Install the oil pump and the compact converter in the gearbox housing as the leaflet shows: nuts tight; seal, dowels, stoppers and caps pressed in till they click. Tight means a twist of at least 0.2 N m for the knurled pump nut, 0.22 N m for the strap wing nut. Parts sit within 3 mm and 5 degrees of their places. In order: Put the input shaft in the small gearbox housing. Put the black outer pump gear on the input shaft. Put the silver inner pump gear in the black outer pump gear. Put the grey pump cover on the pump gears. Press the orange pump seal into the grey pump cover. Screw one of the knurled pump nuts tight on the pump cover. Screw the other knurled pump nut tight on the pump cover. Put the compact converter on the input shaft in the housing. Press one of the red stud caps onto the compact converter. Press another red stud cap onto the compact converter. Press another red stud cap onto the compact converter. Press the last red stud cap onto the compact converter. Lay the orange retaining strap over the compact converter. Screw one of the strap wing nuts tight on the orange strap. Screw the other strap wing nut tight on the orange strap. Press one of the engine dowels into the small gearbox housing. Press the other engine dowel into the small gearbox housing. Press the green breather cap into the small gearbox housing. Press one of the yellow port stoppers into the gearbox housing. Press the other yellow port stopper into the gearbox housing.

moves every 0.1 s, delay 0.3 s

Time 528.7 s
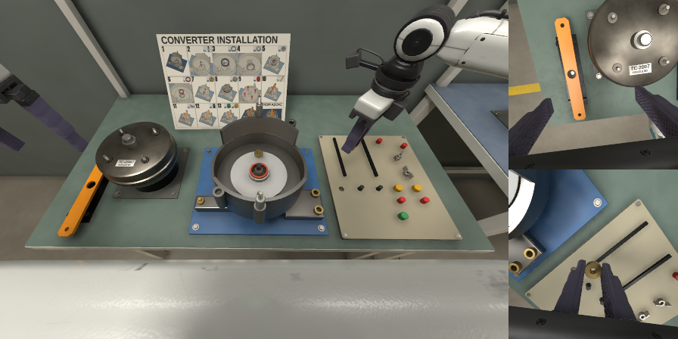C556 R562598334501600500575499566024e617526283 L390577319500600500600500499128e364533252 E500557

R453499478499497501500
R454499478500498500500
R454500478500498500500
R453502478500497501500
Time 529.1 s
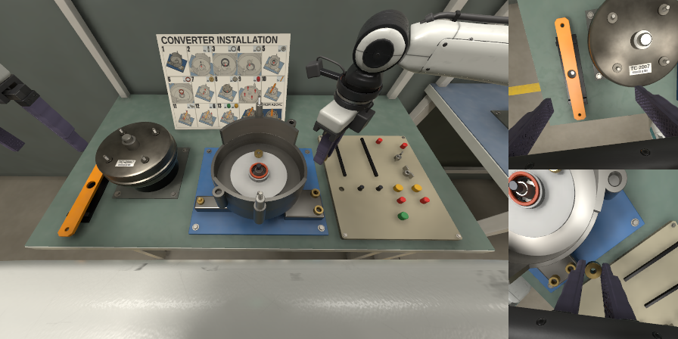C556 R541597325500600500573500569024e609524290 L390577319500600500600500499128e364533252 E500557

R453505478500497501500
R455507479500498501500e461502517
R458510481499498501500e462502514
R468513485
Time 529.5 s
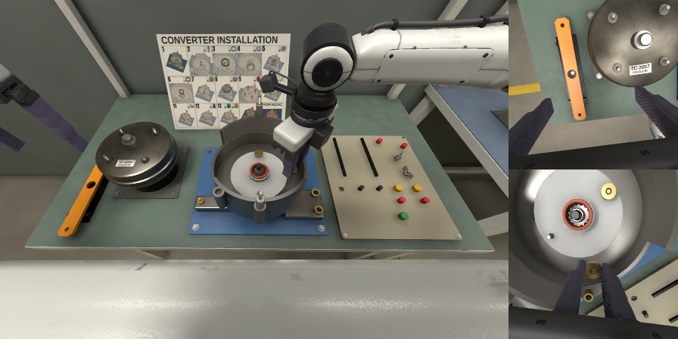C556 R520597315501600500570499572024e595524299 L391577319500600500600500499128e364533252 E500557

R480513490500499501500
R490507496
hold
R500500500
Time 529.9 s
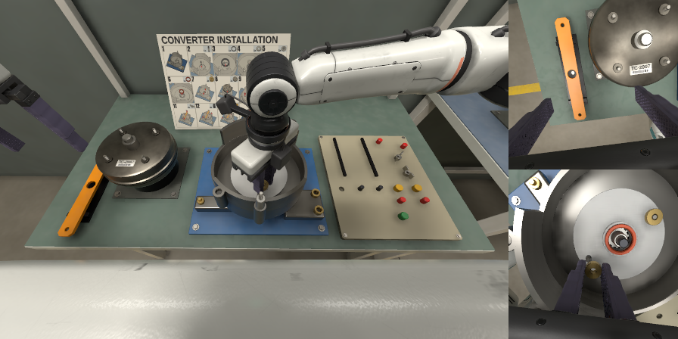C556 R504602307500600499568500573024e579525306 L391577319500600500600500499128e364533252 E500557

hold
R501501500
R500506500
R500512500
R500513500
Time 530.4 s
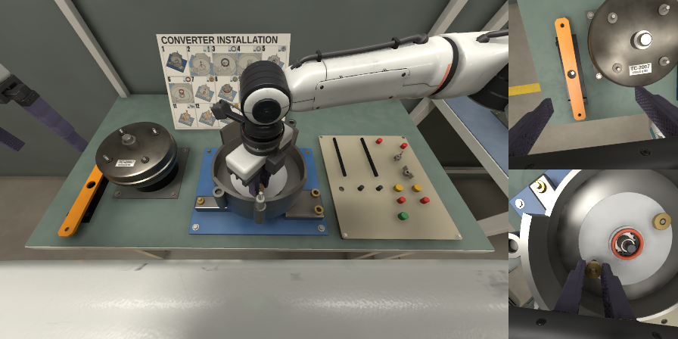C556 R502604306500600500568500573024e577526306 L391577319500600500600500499128e364533252 E500557

R500510500500504500500
R500506500500522500500
R500502500500541500500
R499501500500550500500e500501500
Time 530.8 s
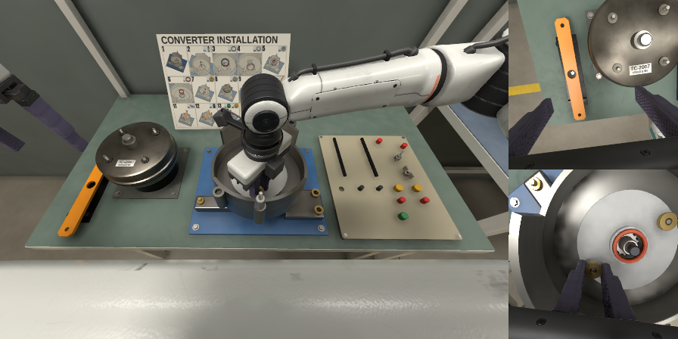C556 R502608306500600500569500573024e577529307 L391577319500600500600500499128e364533252 E500557

R499501500500551500500
R499501500500551500500e500501501
R499501500500548500500
R499501500500530500500
